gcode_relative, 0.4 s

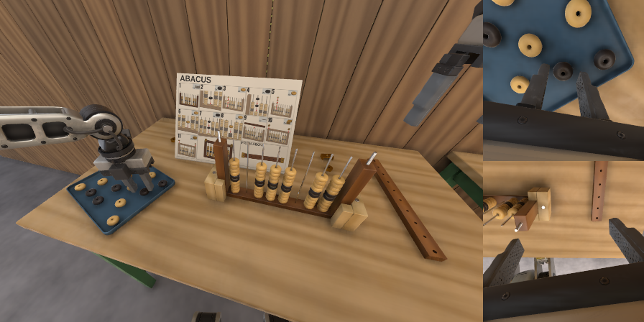R 370 -330 286, 0 0 -100, 0 -100 0, 110. L 427 302 32, 0 0 -100, 13 -99 0, 36. Base. Head 1 41. Camera 125 2 401, 76 1 -66, 2 -100 0

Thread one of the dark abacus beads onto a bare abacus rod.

T2 G91 G1 X0.2 Y0.0 Z-13.9
